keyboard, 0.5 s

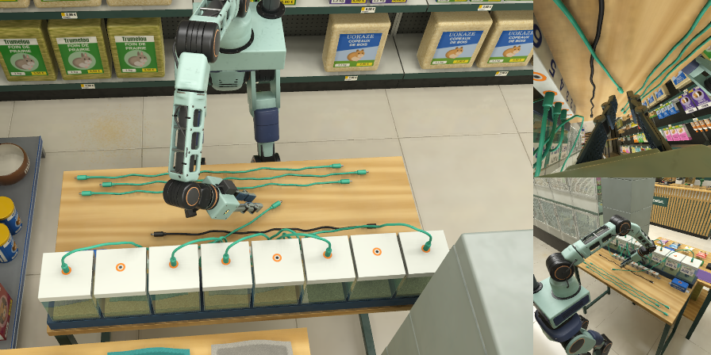R 45 1404 876, 60 71 38, -54 0 84, 24. Camera 2280, 5 82 56, 100 -6 0

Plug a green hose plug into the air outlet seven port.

> d38 f26 w18 q3
